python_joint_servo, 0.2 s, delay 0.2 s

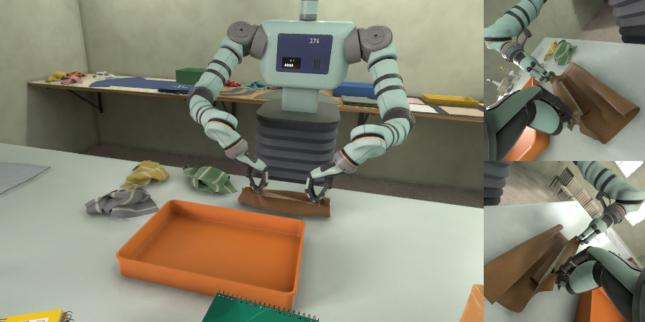R joints 44 26 -38 73 99 -82 -36, 488 -71 68, 0 1 -100, -1 100 1, 0, tips 14 39 102, 19 47 106, 4 44 104. L joints 38 22 -26 74 95 -94 -36, 487 104 66, 0 0 -100, 0 100 0, 0, tips 12 -38 102, 17 -47 105, 2 -45 104. Torso joints 298. Base. Camera 1283 77 470, -90 -22 -37, -25 97 3
right.servo_j([0.763, 0.449, -0.669, 1.276, 1.730, -1.439, -0.627])
right.gripper.move(0.000)
right.move_thumb(0.014, 0.039, 0.102)
right.move_index(0.019, 0.047, 0.106)
right.move_middle(0.004, 0.044, 0.104)
left.servo_j([0.664, 0.392, -0.447, 1.298, 1.663, -1.639, -0.626])
left.gripper.move(0.000)
left.move_thumb(0.012, -0.038, 0.102)
left.move_index(0.017, -0.047, 0.105)
left.move_middle(0.002, -0.045, 0.104)
torso.move(0.298)
base.move(0.000, 0.000, 0.000)

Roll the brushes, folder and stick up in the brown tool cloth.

right.servo_j([0.707, 0.444, -0.680, 1.298, 1.691, -1.401, -0.652])
right.move_thumb(0.017, 0.064, 0.087)
right.move_index(0.016, 0.026, 0.094)
right.move_middle(0.004, 0.036, 0.100)
left.servo_j([0.600, 0.381, -0.449, 1.323, 1.622, -1.606, -0.658])
left.move_thumb(0.017, -0.062, 0.088)
left.move_index(0.016, -0.026, 0.095)
left.move_middle(0.004, -0.037, 0.100)
base.move(0.000, 0.000, 0.001)
